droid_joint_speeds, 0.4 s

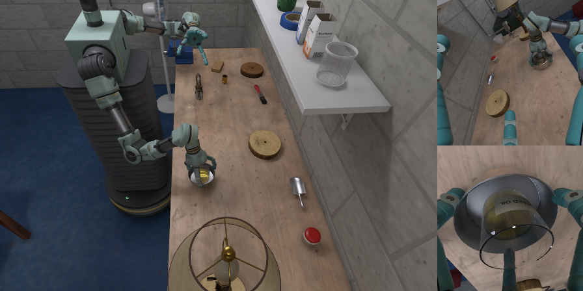R joints 17 28 18 106 132 156 133, 441 -483 53, 20 -14 -97, 81 -54 24, 111, tips 0 -65 148, 55 30 147, -55 30 147. L joints 58 35 -45 120 -96 51 -122, 445 -40 395, 9 -99 -13, -100 -8 -3, 142, tips 0 82 147, 71 -41 147, -71 -41 147. Torso joints 461. Camera 432 -1127 1005, 8 64 -76, 100 -9 3

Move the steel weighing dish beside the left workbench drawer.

[0.29, 0.24, -0.53, 0.04, 0.15, 0.26, 0.17, 0.32, 0.000, 0.000, 0.000, 0.002, -0.005, 0.000, 0.000, 0.000, 0.000, 0.00, 0.00, 0.00, 0.00, 0.00, 0.00, -0.01, 0.00, 0.000, 0.000, 0.000, 0.000, 0.000, 0.000, 0.000, 0.000, 0.000, 0.000]
